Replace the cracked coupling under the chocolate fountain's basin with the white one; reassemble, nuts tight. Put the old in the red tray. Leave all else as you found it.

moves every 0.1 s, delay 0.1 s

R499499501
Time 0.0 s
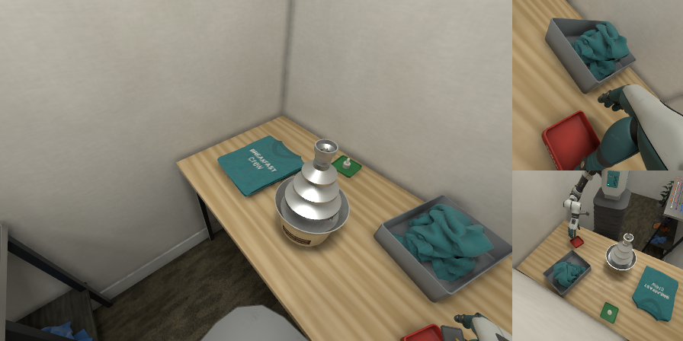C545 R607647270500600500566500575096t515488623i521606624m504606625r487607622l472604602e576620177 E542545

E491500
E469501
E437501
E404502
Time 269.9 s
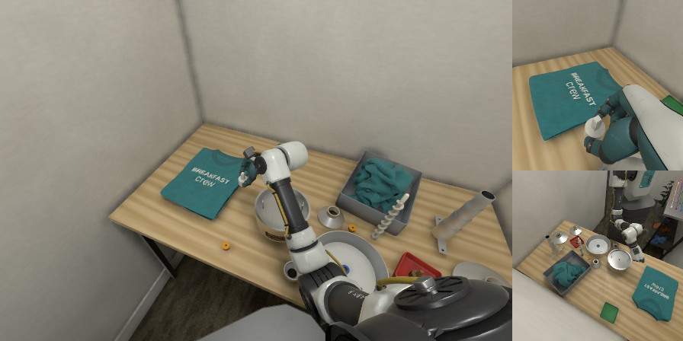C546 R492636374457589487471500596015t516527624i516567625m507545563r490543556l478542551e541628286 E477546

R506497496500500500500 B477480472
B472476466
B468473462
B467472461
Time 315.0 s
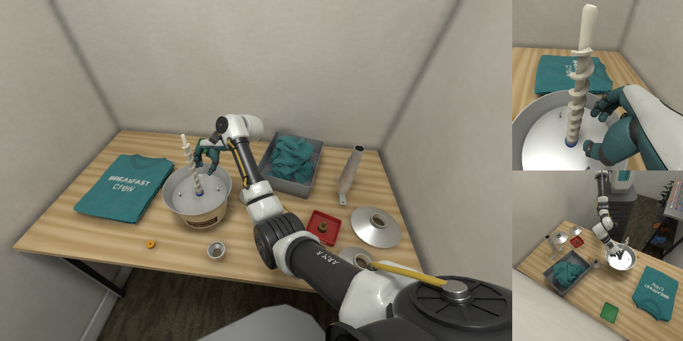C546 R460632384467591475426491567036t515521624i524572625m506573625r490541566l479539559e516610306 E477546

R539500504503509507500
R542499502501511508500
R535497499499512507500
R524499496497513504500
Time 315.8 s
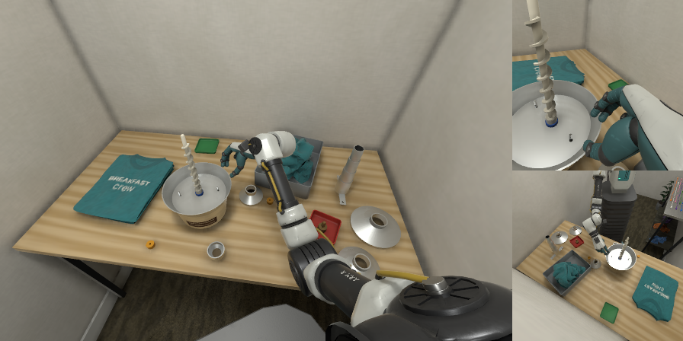C546 R478634384453587486449487585036t515521624i524572625m506573625r490541566l479539559e533621298 E477546

R500501498500501498500
hold
hold
hold
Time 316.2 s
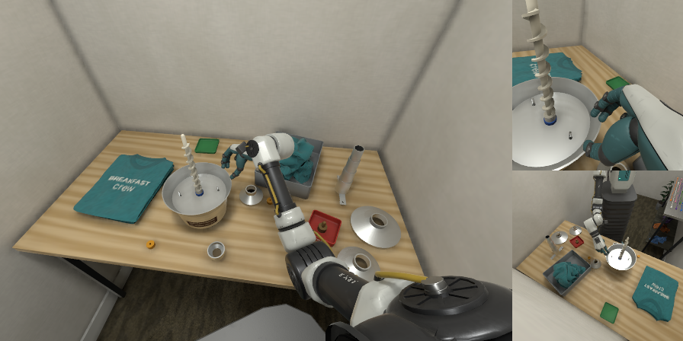C546 R478635384455588486450488586036t515521624i524572625m506573625r490541566l479539559e532622297 E477546

hold
hold
R498499498
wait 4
Rt500496501i499505501m500495498
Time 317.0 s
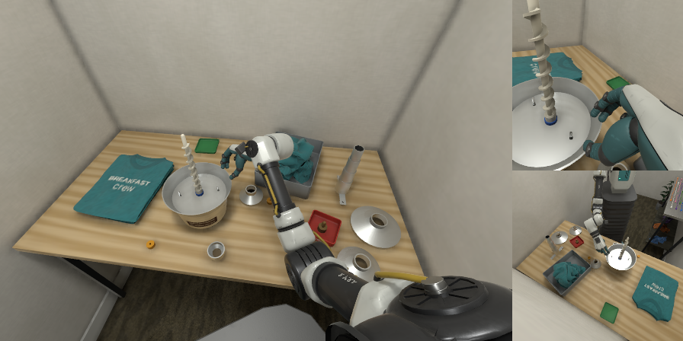C546 R478635384455588486450488586036t515521624i524572625m506573625r490541566l479539559e531622297 E477546

Rt500486502i497516502m499483487
Rt500475500i496527500m499472467
Rt501472498i495527498m500477458
R499498499t501479497i494518496m501489464
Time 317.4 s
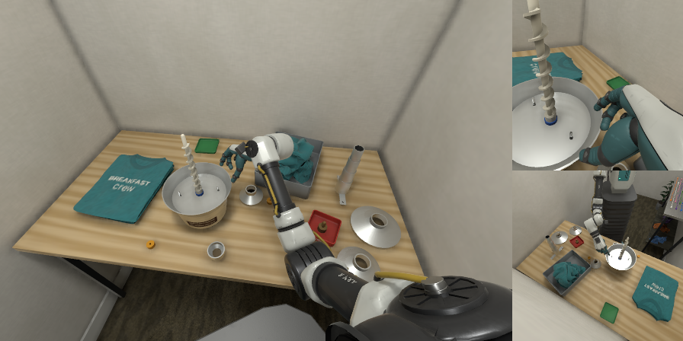C546 R478635384455588486450488586058t515499625i520598626m505546594r490541566l479539559e531622297 E477546

Rt500489498
Rm501500492
Ri499501500
hold
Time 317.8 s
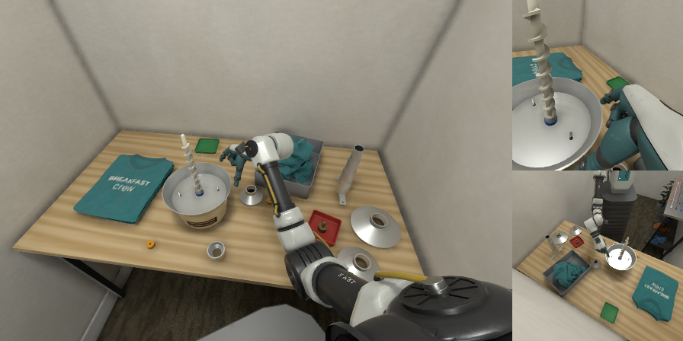C546 R478635384455588486450488586072t515488623i516605623m506544575r490541566l479539559e531622297 E477546

hold
R506502497500502501500t500512501i499488502
R515505494499506502500t500514502
R528511491498511503500t500508501i500492501
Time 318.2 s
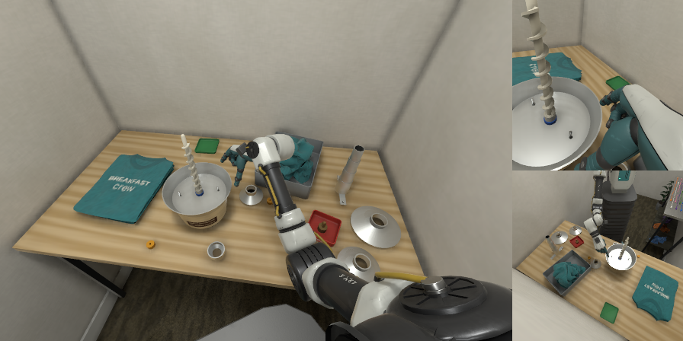C546 R480636383454588487452488587063t515494624i515599625m506544574r490541566l479539559e532622296 E477546

R539515488497514505500t500504500i500496500
R546519486496517506500i500498500
R548520485495518506500t500509501i500492501m500500498r500500498l500500499
R549521485495519506500t500502500i500498500m499500500r500500499l500500501
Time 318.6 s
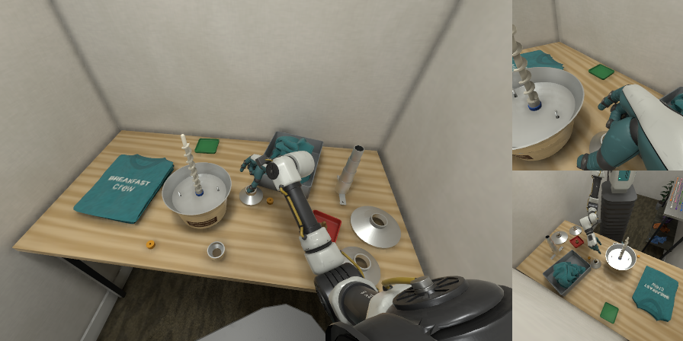C546 R498644379445583494475490596051t515502625i515592626m507544574r490541566l479539559e552628284 E477546

R548521485496519506500t500509500i500490500m500500498r500500498l500500499
R546519485496519505500t500501500i500499500m500500501r500500501l500500501
R544516486497519505500t500497499i500503499
R541513488498519504500
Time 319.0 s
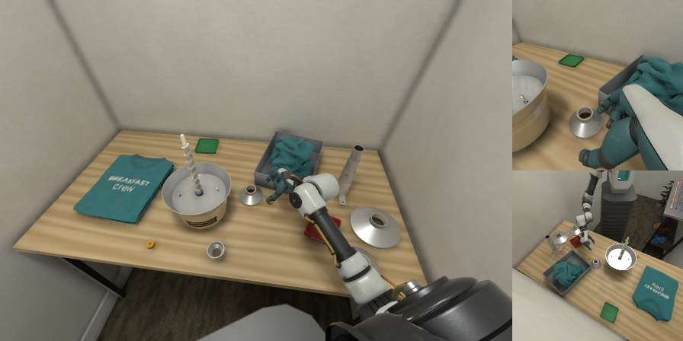C546 R516651374438578506502494600044t515507625i515587626m506544574r490540566l478539559e571627271 E477546

R538510489499520503500
R536507490499520502500i500501500
R534506491500520502500
R534506491500520503500
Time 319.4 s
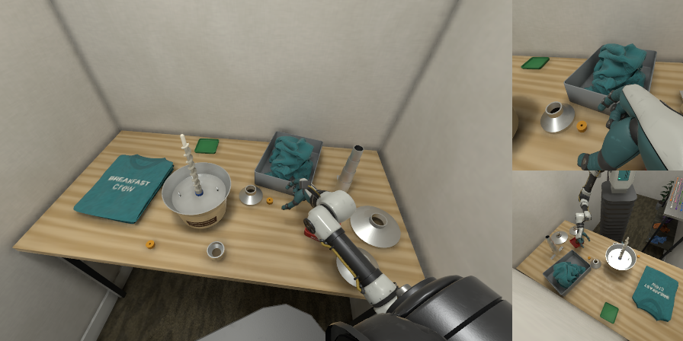C546 R532655370439576522529496596050t515503624i515591625m506544574r490540566l478539560e582624260 E477546

R533507491500520503500
R534507491500520502500
R534506491500520502500
R535505493500521503500
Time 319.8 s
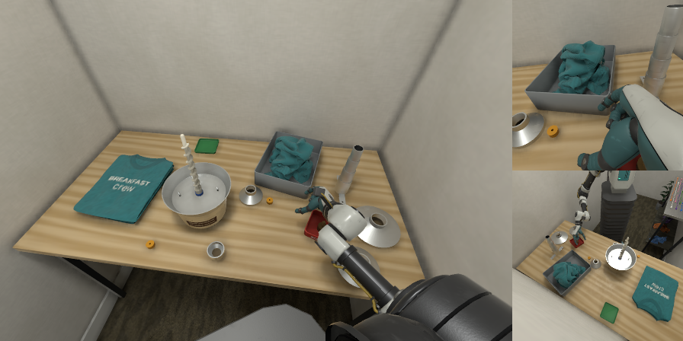C546 R544658368444575536551497586050t515503624i515591625m506544574r490540566l478539560e586621255 E477546

R535504497500521503500
R538502504501521502500
R541499511502520502500
R544496518503520502500
